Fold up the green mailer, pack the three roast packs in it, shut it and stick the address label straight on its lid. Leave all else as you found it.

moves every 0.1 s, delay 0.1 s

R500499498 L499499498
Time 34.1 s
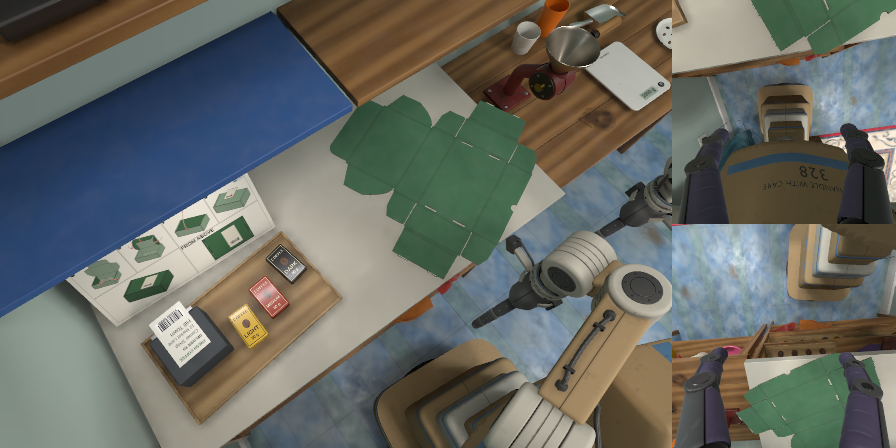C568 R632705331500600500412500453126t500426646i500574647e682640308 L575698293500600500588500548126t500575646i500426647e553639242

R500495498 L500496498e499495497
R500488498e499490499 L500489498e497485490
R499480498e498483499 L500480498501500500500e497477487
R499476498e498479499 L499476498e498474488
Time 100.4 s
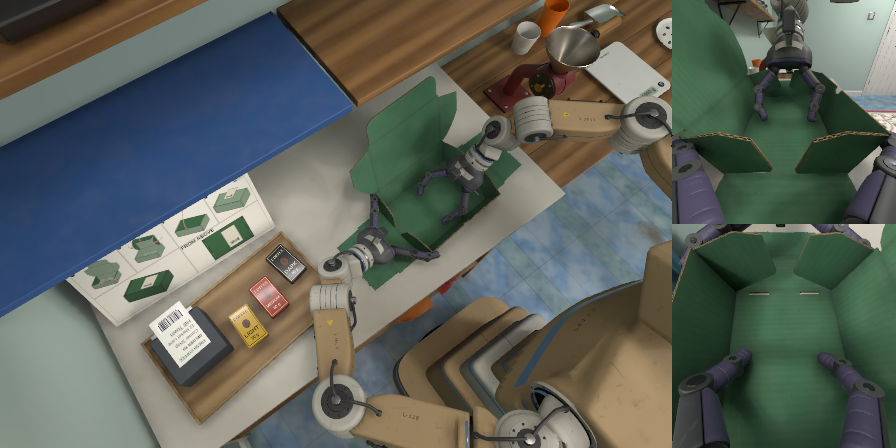C568 R558751366450578464442500581076t500455646i500547646e648686378 L540743352573524564566499425126t500602626i500394625e500708251

Li500495490
Lt500498501i500495491
Li500496491
Li500497492
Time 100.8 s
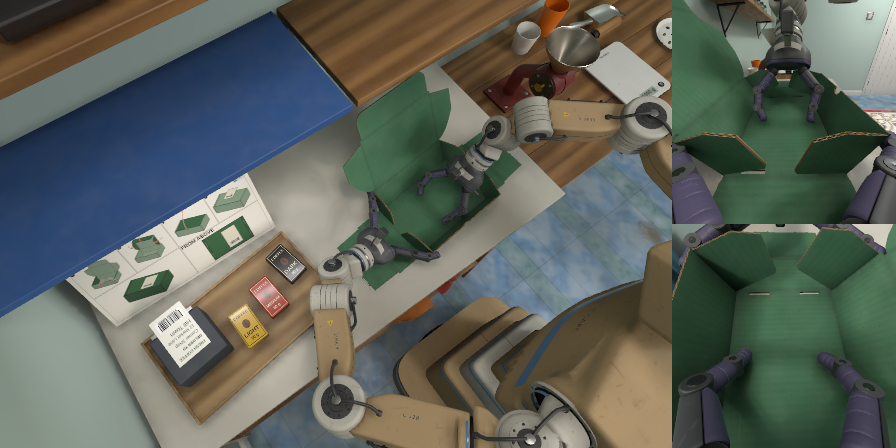C568 R558751366450578464442500581076t500455646i500547646e648686378 L540743352574523564565500424126t500601626i500389620e500708250

Li500497493
Li500498493
Li500498494
Lt500501500i500508509
Lt500498503i500510511
Lt500491508i500520518
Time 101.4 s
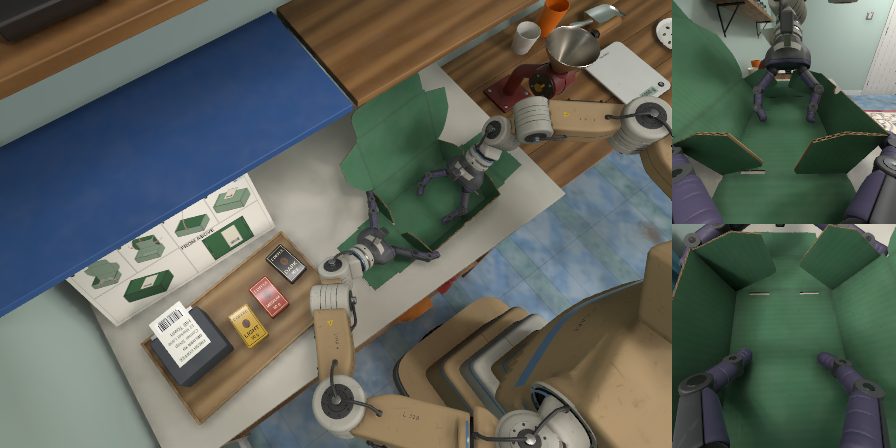C568 R558751366450578464442500581076t500455646i500547646e648686378 L540743352574524564565500424126t500601626i500388618e500708250

Lt500482514i500522519
Lt500481514i500528520
Lt500480514i500529519
L507501502499502500500t500486509
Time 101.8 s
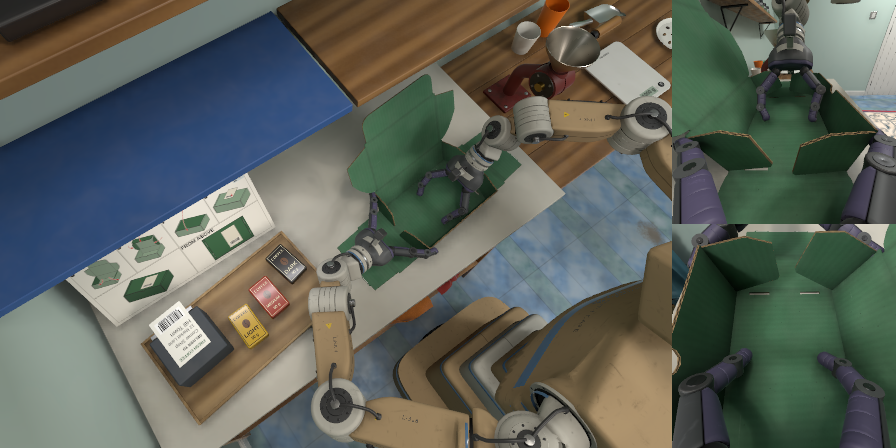C568 R558751366450579464441500581076t500455646i500547646e648685378 L539742351572523565567501426126t500590637i500401632e500708249

Lt500483510i500527514
Lt500482509i500527512
Lt500481509i500528512
Lt500483508i500499500
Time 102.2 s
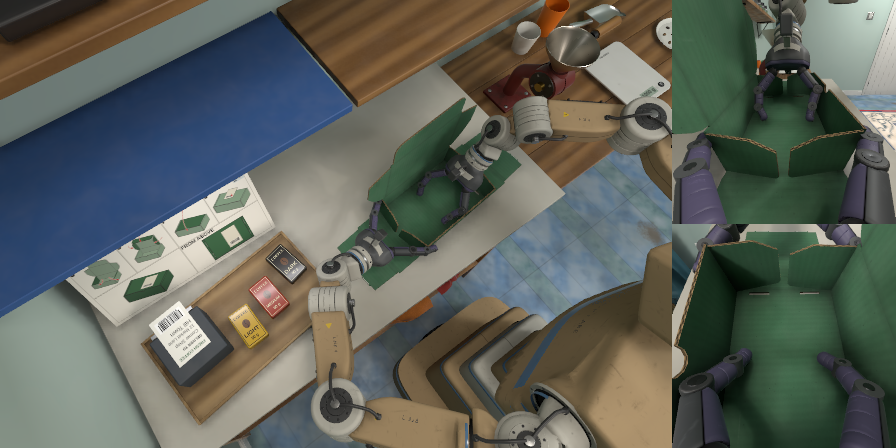C568 R558751366450579464441500581076t500454646i500546646e647685378 L539742351573524564565500424126t500585640i500415641e500708250

Li500496499
Li500495498
Li500501501
Li500509506
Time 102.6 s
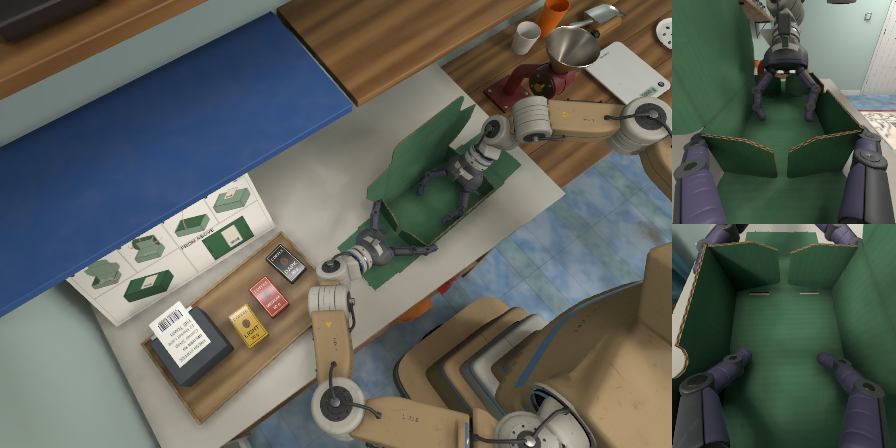C568 R558751366450579464441500581076t500454646i500546646e647685378 L540742351574524563565500424126t500584641i500406636e500708250

hold
hold
hold
hold
